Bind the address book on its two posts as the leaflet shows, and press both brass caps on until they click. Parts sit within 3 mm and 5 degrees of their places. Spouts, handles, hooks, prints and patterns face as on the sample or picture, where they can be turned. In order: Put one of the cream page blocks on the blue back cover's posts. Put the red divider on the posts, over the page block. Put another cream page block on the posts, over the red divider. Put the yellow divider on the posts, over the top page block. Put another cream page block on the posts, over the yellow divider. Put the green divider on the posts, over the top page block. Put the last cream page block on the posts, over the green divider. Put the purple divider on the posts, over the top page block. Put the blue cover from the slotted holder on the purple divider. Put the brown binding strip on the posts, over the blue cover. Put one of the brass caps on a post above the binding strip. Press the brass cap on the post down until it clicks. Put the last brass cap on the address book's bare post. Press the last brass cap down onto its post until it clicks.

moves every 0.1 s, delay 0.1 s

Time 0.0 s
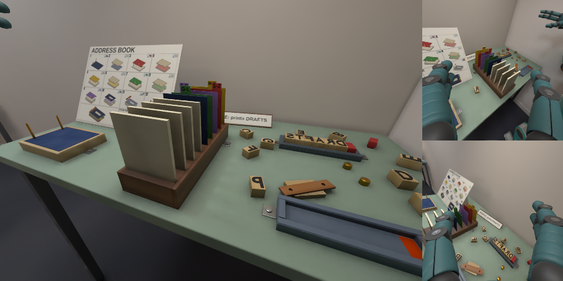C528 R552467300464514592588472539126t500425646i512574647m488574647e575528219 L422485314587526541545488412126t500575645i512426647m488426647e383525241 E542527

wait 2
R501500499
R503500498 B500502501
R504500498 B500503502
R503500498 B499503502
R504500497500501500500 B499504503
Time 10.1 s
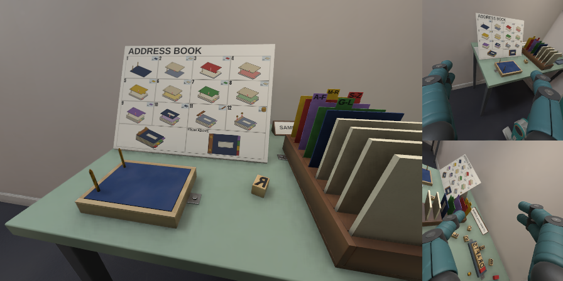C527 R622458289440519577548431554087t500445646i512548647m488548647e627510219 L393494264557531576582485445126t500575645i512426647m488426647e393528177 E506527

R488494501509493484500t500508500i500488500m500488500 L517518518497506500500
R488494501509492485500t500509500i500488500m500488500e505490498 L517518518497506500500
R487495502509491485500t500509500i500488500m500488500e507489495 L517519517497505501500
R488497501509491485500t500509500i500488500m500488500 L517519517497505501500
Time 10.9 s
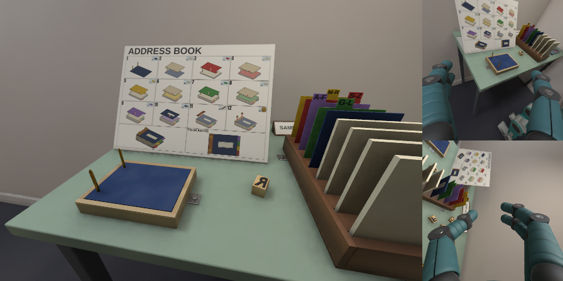C527 R611455290433529568498407537035t500468646i512520647m488520647e630503221 L408511279568537563572480434126t500575645i512426647m488426647e394534188 E506527

R488501500508491486500t500512500i500496500m500496500 L517518517497505500500
R488502501509490486500t500504500i500499500m500499500 L517518517497505500500
R487503501509490485500t500508497i500492497m500492497e502493501 L517518518497506501500
R487505500509490486500t500504500i500499500m500499500e504492494 L517519518497506501500
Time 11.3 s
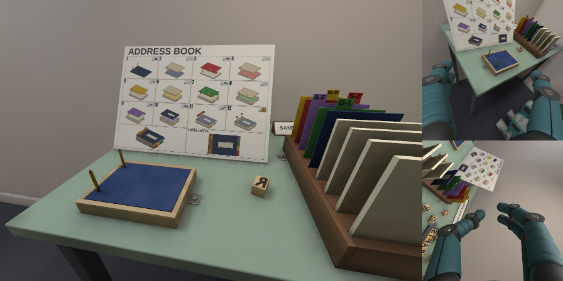C527 R606455290430535562473406523019t500479646i512515647m488515647e631500222 L416519287573540556567477429126t500575645i512426647m488426647e394537195 E506527

R487506499508490486500t500507498i500496499m500496499e503494497 L517519517497505500500
R487507500508489486500t500514495i500491497m500491497 L516518517497505500500
R487508500508489486500t500501500i500501500m500501500 L516517517498505501500
R487509500509489486500t500497503i500505502m500505502e502496496 L514515515498504501500
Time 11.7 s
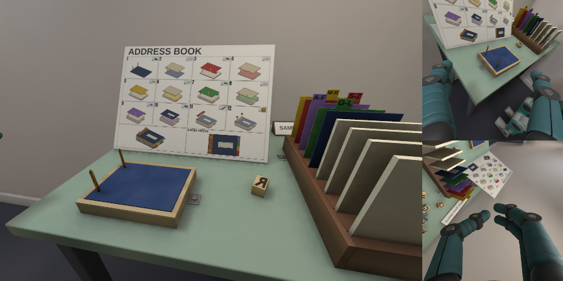C527 R601458290430542557453412508005t500488643i512510645m488510645e632498221 L422527293577542548561474425126t500575645i512426647m488426647e394539203 E506527

R487511499509489487500e503495493 L512513512498503500500
R487512498508489487500i500504501m500504501e501499498 L509510509498503500500
R487513498508488487500t500499500e499501502 L506508507
R487514499508488487500e502498496 L503504504
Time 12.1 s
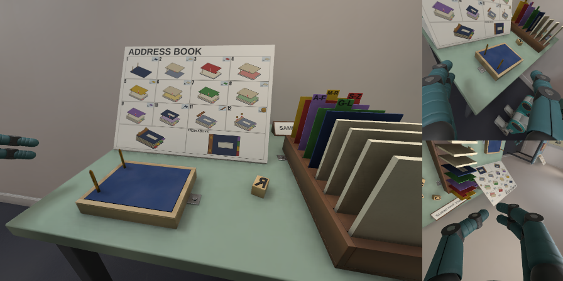C527 R594463289430550551435425485013t500485646i512514647m488514647e633497221 L428533299579544542557472422126t500575645i512426647m488426647e395540209 E506527

R487515498508488487500e503497493
R487518497508488488500e500502498
R486517497509487488500
R486520497508487488500
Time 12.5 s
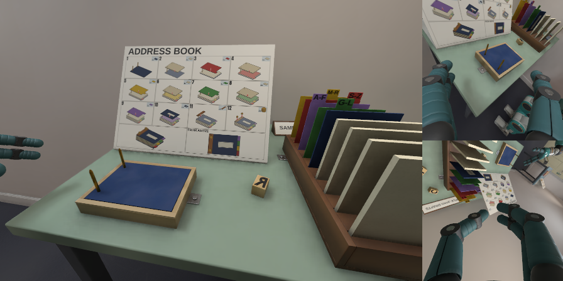C527 R588470288432558545427442464013t500484645i512515646m488515646e633496219 L429534300579544542557472422126t500575645i512426647m488426647e395540209 E506527

R487520497508487488500e499503497
R487522496508487488500e502500490
R487523495508487488500e500503493
R486524495508487489500e497509498
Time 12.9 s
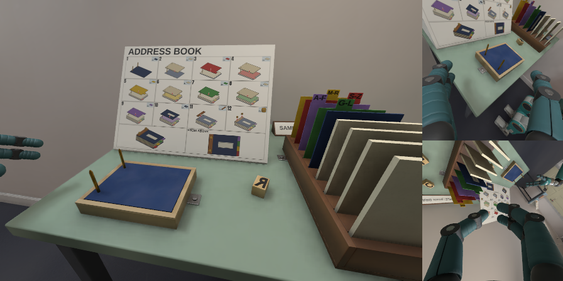C527 R582480286435565539428461443014t500484645i512515646m488515646e633498218 L429534300579544542557472423126t500575645i512426647m488426647e395540209 E506527

R487525495508486489500
R487527495508486489500
R487527494508486490500
R486528493508486490500
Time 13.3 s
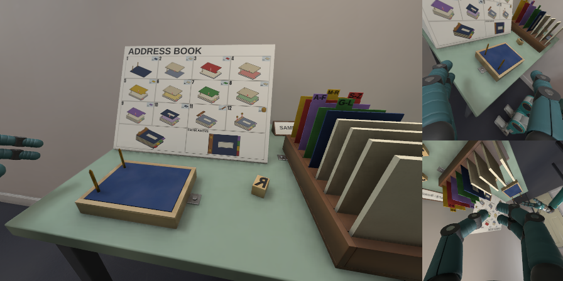C527 R577491284438571534436481425014t500484645i512515646m488515646e631503217 L429534300579544542557472423126t500575645i512426647m488426647e395540209 E506527

R486528493508485490500
R486529493508485490500e499505489
R487530492507485490500e502502485
R488530491507486491500e498506488
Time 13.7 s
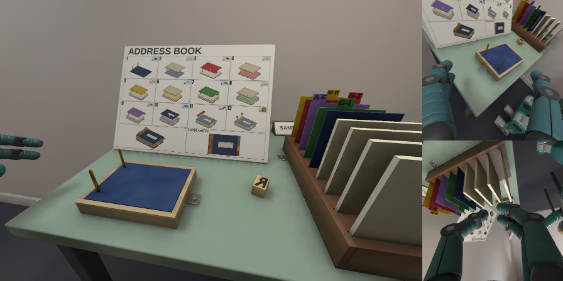C527 R571503281442576530453499412014t500484645i512515646m488515646e629508214 L429534300579544542557472423126t500575645i512426647m488426647e395540209 E506527

R488528492507487492500
R490523493506488494500
R492518494505491495500
R495510497503495497500
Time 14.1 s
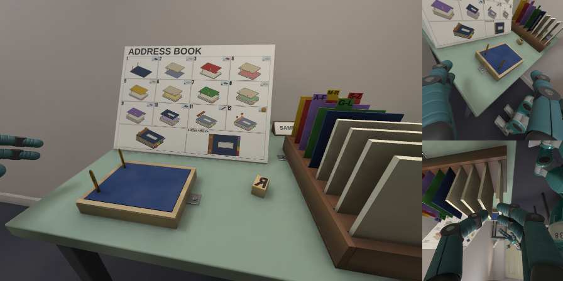C527 R566515277445579527471512405014t500484645i512515646m488515646e628512210 L429534300579544542557472423126t500575645i512426647m488426647e395540209 E506527

R498504499
hold
hold
R499506499499501501500
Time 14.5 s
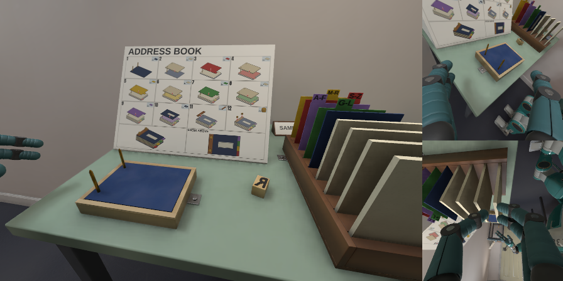C527 R565516277446580527474514404014t500484645i512515646m488515646e627513209 L429534300579544542557472423126t500575645i512426647m488426647e395540209 E506527

R496512498498501501500
R493514498
R492513499499501500500
R493512501
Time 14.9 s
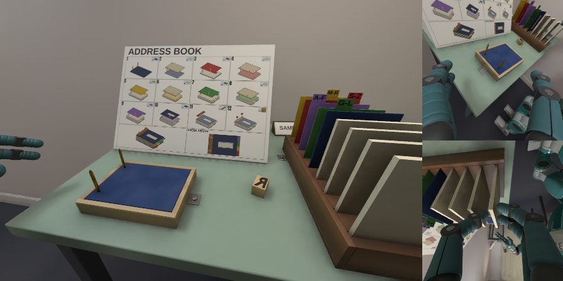C527 R563521276445580526473512404014t500484645i512515646m488515646e626515207 L429534300579544542557472423126t500575645i512426647m488426647e395540209 E506527

R494509501
R497505500
hold
hold
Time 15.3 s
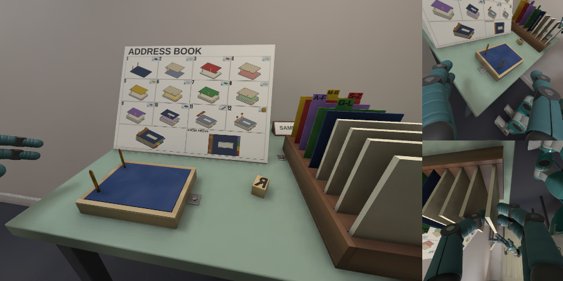C527 R561524276445580526472512405014t500484645i512515646m488515646e625517207 L429534300579544542557472423126t500575645i512426647m488426647e395540209 E506527

Rt500504500i500496500m500496500
Rt500505500i500495500m500495500
Rt500505500
Rt500505500i500495500m500495500
Rt500501500i500495500m500495500
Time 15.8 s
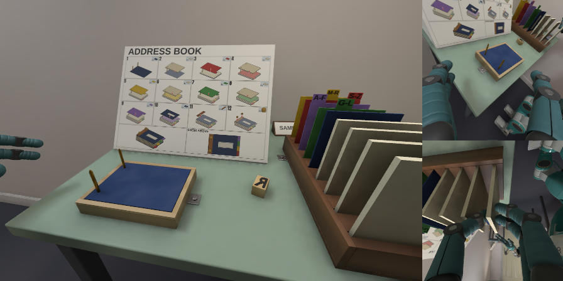C527 R561524276445580526472512405006t500488645i512511647m488511647e625517207 L429534300579544542557472423126t500575645i512426647m488426647e395540209 E506527

Rt500501499i500499499m500499499
Rt500513493i500491495m500491495
Rt500526486i500483491m500483491
Rt500531480i500477487m500476487
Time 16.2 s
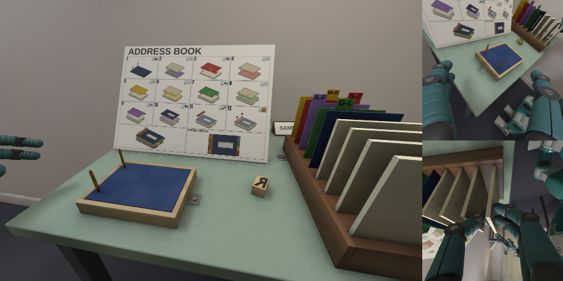C527 R561524276445580526472512405003t500489645i512509646m488509646e625517207 L429534300579544542557472423126t500575645i512426647m488426647e395540209 E506527

hold
Ri500477488
hold
hold
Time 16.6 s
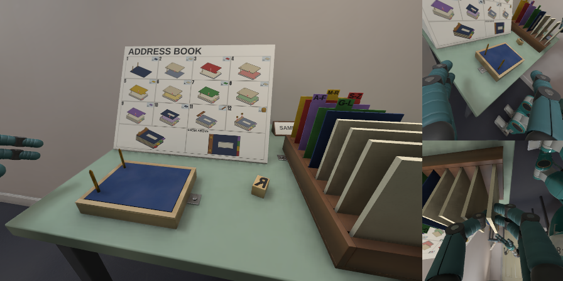C527 R561524276445580526473512405000t500492644i512508646m488509646e625517207 L429534300579544542557472423126t500575645i512426647m488426647e395540209 E506527

hold
hold
hold
R500495501499499500500
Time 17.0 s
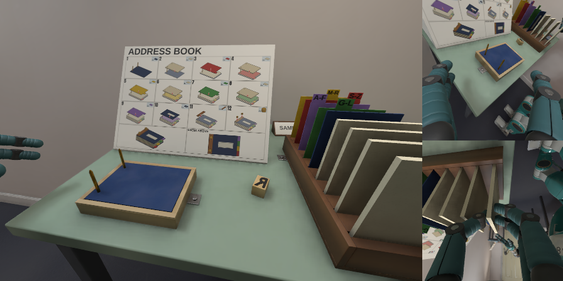C527 R561524276445580526473512405000t500492644i512508646m488509646e625517207 L429534300579544542557472423126t500575645i512426647m488426647e395540209 E506527

R500489501498499501500
R500480501496497501500
R500473501493496502500
R497471500491497504500
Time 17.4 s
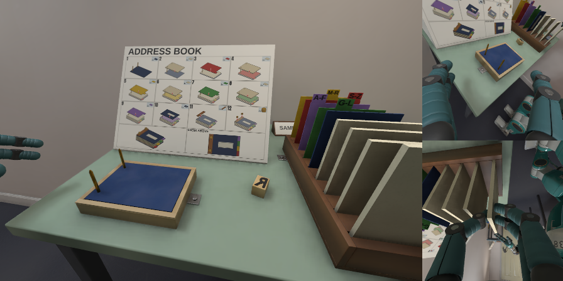C527 R561520276444580521475508404000t500492644i512508646m488509646e626514211 L429534300579544542557472423126t500575645i512426647m488426647e395540209 E506527

R493473498490499507500
R488479497491503509500e498499514
R484486497492507511500t500527483i500476487
R480492498492508512500
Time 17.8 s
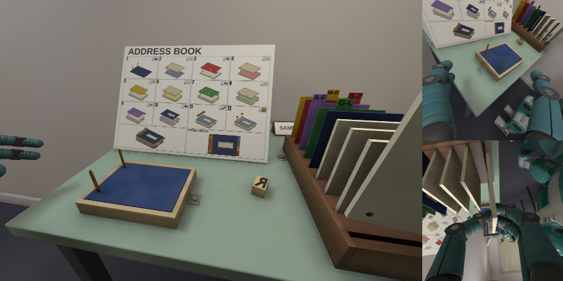C527 R558509276437577510476493403000t500493644i512509646m488509646e628509220 L429534300579544542557472423126t500575645i512426647m488426647e395540209 E506527

R478496501493509511500
R476500503493509510500
R475503504493509510500
R473506505494510510500
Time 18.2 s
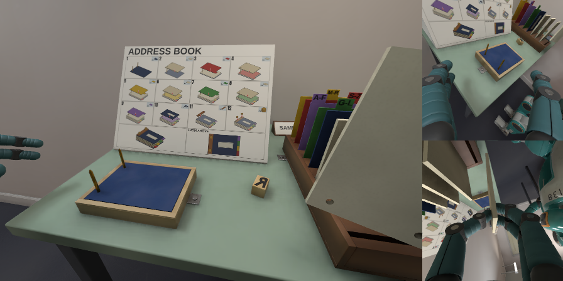C527 R548506276426567511466477409000t500493644i512509646m488509646e625513222 L429534300579544542557472423126t500575645i512426647m488426647e395540209 E506527

R473507506494510509500
R472508506493510508500i500475486m500475486
R471508507493511507500
R469509508493512506500
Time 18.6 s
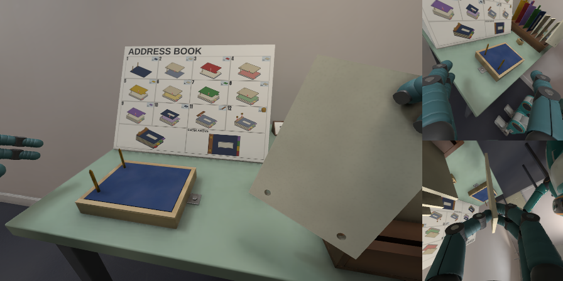C527 R538508278421559515458465416000t500493644i512509646m488509646e620520223 L429534300579544542557472423126t500575645i512426647m488426647e395540209 E506527

R468509508492513505500
R469510509491512504500e480516513
R470509509491512503500
R470509510491512502500
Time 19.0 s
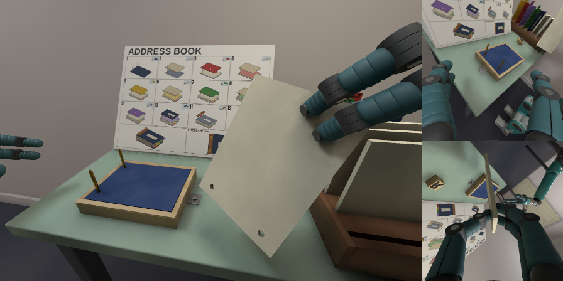C527 R522513282419554523447450431000t500493644i512509646m488509646e613526227 L429534300579544542557472423126t500575645i512426647m488426647e395540209 E506527

R471509510490511501500
R472508510489510501500
R473507510489510501500
R474507510490509503500t500526484e472510516
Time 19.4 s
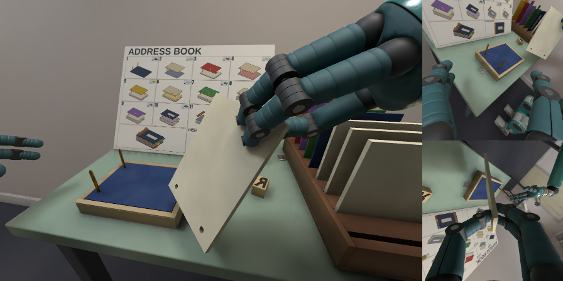C527 R510517287422557528438440449000t500493644i512509646m488509646e603530237 L429534300579544542557472423126t500575645i512426647m488426647e395540209 E506527

R475506511490509504500e472512510
R477506511491509507500e475512504
R478504511492509509500e477514497
R481505510494509512500
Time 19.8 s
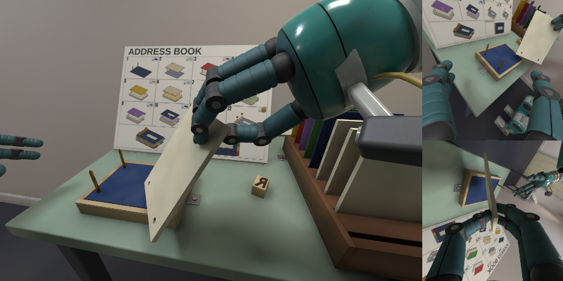C527 R498519292423556530437430467000t500493644i512509646m488509646e591534242 L429534300579544542557472423126t500575645i512426647m488426647e395540209 E506527

R482503509497509513500
R484505507498509514500
R486504506500509515500
R489503505501509515500
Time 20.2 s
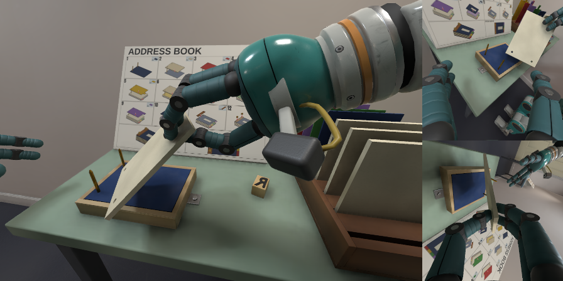C527 R490521296418543537448417481000t500493644i512509646m488509646e582542235 L429534300579544542557472423126t500575645i512426647m488426647e395540209 E506527

R490503504502510514500
R490503503502510514500
R491502502503510514500
R492502502503511514500
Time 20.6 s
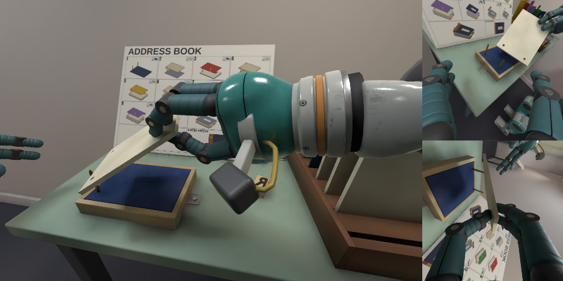C527 R486521298417525550464408485000t500493644i512509646m488509646e574549221 L429534300579544542557472423126t500575645i512426647m488426647e395540209 E506527

R492502501502511513500
R493501500501511512500
R494502500501510512500t500525485m500474485
R495506500500508510500
